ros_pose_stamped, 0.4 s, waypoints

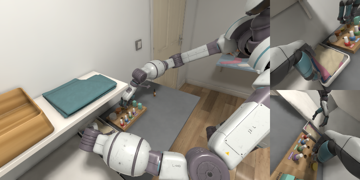R 789 80 115, 25 -9 -96, 47 88 5, 9, tips 22 43 153, 30 72 154, 6 73 155. L 885 377 95, 15 -14 -98, -71 67 -20, 74, tips 21 -10 153, 30 -105 155, 5 -105 154. Base. Camera 474 752 755, 27 -78 -57, -96 -27 -9
right_pose: {position: {x: 0.7888, y: 0.0800, z: 0.1154}, orientation: {x: 0.243, y: 0.960, z: -0.010, w: 0.135}}
right_gripper: {position: 0.0094}
right_thumb: {thumb_x: 0.0219, thumb_y: 0.0430, thumb_z: 0.1533}
right_index: {index_x: 0.0298, index_y: 0.0723, index_z: 0.1540}
right_middle: {middle_x: 0.0058, middle_y: 0.0734, middle_z: 0.1548}
left_pose: {position: {x: 0.8853, y: 0.3769, z: 0.0950}, orientation: {x: -0.394, y: 0.913, z: -0.094, w: 0.039}}
left_gripper: {position: 0.0744}
left_thumb: {thumb_x: 0.0209, thumb_y: -0.0104, thumb_z: 0.1528}
left_index: {index_x: 0.0299, index_y: -0.1051, index_z: 0.1547}
left_middle: {middle_x: 0.0054, middle_y: -0.1053, middle_z: 0.1541}
base: {forward: 0.0000, left: 0.0000, turn_left: 0.000}

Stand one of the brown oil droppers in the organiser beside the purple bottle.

right_pose: {position: {x: 0.7876, y: 0.0830, z: 0.0813}, orientation: {x: 0.244, y: 0.960, z: -0.009, w: 0.139}}
right_gripper: {position: 0.0000}
right_thumb: {thumb_x: 0.0219, thumb_y: 0.0509, thumb_z: 0.1513}
right_index: {index_x: 0.0296, index_y: 0.0683, index_z: 0.1526}
right_middle: {middle_x: 0.0064, middle_y: 0.0698, middle_z: 0.1529}
left_pose: {position: {x: 0.8850, y: 0.3765, z: 0.0952}, orientation: {x: -0.394, y: 0.913, z: -0.094, w: 0.039}}
left_gripper: {position: 0.0747}
left_thumb: {thumb_x: 0.0209, thumb_y: -0.0102, thumb_z: 0.1528}
left_index: {index_x: 0.0299, index_y: -0.1053, index_z: 0.1547}
left_middle: {middle_x: 0.0055, middle_y: -0.1055, middle_z: 0.1541}
base: {forward: 0.0000, left: -0.0001, turn_left: 0.000}
